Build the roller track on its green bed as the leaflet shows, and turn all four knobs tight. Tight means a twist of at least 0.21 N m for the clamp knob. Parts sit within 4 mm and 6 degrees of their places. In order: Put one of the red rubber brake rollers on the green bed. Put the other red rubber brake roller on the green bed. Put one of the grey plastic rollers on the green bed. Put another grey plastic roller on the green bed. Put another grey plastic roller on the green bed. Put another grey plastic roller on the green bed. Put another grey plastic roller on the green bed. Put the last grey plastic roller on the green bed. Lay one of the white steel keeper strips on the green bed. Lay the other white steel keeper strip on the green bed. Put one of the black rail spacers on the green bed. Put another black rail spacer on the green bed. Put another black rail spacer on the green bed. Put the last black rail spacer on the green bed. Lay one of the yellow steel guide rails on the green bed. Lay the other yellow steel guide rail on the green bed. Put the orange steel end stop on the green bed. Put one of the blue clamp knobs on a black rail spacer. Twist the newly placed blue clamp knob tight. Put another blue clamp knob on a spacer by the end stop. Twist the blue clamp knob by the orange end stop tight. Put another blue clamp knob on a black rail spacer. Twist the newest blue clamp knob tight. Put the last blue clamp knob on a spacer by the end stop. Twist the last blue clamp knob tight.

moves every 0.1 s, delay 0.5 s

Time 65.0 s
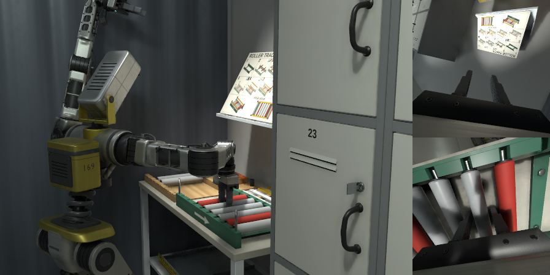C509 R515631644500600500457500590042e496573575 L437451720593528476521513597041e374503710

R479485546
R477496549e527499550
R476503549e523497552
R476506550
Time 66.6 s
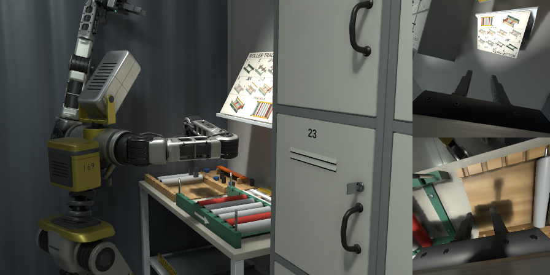C509 R484618712500600499458501591038e516574645 L437451720593528476521513597041e374503709

R484506537
R489505526
R495504514
R499504504
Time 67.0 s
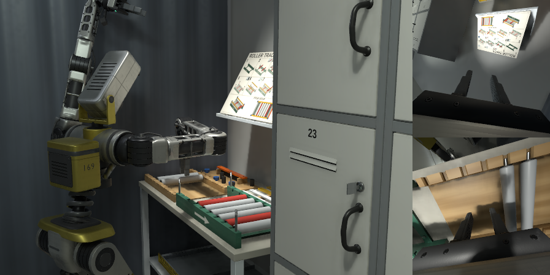C509 R474622734500600499458501591038e507575667 L437451720593528476521513597041e374503710

R501503500
R501503500
hold
hold
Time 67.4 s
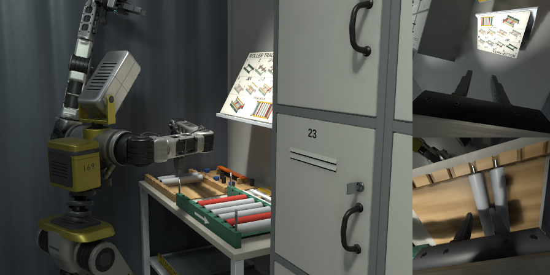C509 R467625749500600499457501591038e494576682 L437451720593528476521513597041e374503710

hold
R500505500
R500512500
R501517500
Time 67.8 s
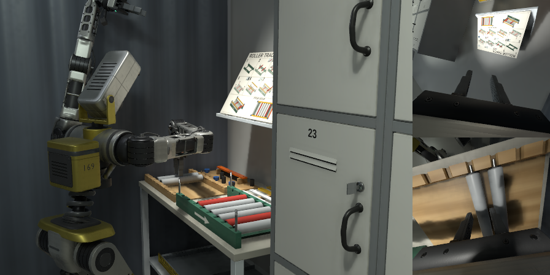C509 R468626749500600500457500590038e495577682 L437451720593528476521513597041e374503710

R501517500
R500514500
R500510501
R500505500
